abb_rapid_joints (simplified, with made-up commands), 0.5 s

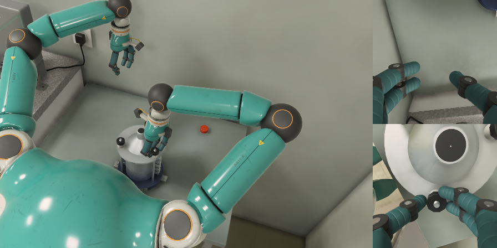R joints 145 61 -86 130 120 -76 109, 319 -53 204, 2 5 -100, 98 -22 1, 19, tips 0 -19 145, 12 13 146, -12 22 148. L joints 129 61 -76 78 -73 105 -137, 561 187 264, 0 0 -100, -100 9 0, 37, tips 0 28 146, 12 -27 146, -12 -26 146. Torso joints 394. Base. Camera -238 -270 999, 65 15 -74, 35 -93 12
T_ROB_R: MoveAbsJ [145.4,60.8,-86.4,130.5,120.4,-75.5,109.1], v10, fine, tool0;
T_ROB_R: g_MoveTo 19.1;
T_ROB_R: Set_thumb [0.0,-19.0,145.3];
T_ROB_R: Set_index [11.5,12.8,146.1];
T_ROB_R: Set_middle [-11.5,21.6,147.6];
T_ROB_L: MoveAbsJ [128.7,61.2,-75.9,78.2,-72.6,104.5,-137.0], v10, fine, tool0;
T_ROB_L: g_MoveTo 37.1;
T_ROB_L: Set_thumb [0.0,27.6,145.5];
T_ROB_L: Set_index [11.5,-26.9,146.4];
T_ROB_L: Set_middle [-11.5,-26.3,146.3];
Set_torso [394.0];
Set_base [0.0,0.0,0.0];

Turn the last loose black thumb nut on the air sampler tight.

T_ROB_R: MoveAbsJ [147.5,60.2,-81.5,122.3,126.8,-83.2,92.7], v150, fine, tool0;
T_ROB_R: g_MoveTo 34.2;
T_ROB_R: Set_thumb [0.0,-25.9,145.5];
T_ROB_R: Set_index [11.5,25.8,146.2];
T_ROB_R: Set_middle [-11.5,25.7,147.6];
T_ROB_L: MoveAbsJ [128.7,61.2,-76.0,78.2,-72.6,104.5,-137.1], v10, fine, tool0;
T_ROB_L: g_MoveTo 37.2;
T_ROB_L: Set_thumb [0.0,27.1,145.6];
T_ROB_L: Set_index [11.5,-26.9,146.1];
T_ROB_L: Set_middle [-11.5,-26.7,146.2];
